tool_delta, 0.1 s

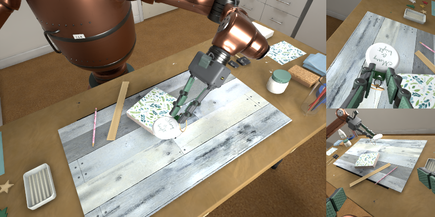R -561 326 482, 86 48 -19, -28 12 -95, 138. L 23 472 371, -55 72 -43, -61 1 79, 25. Camera 626, -4 77 64, 100 6 0

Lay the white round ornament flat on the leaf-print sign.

R500500500500500500500 L472565469503500495491
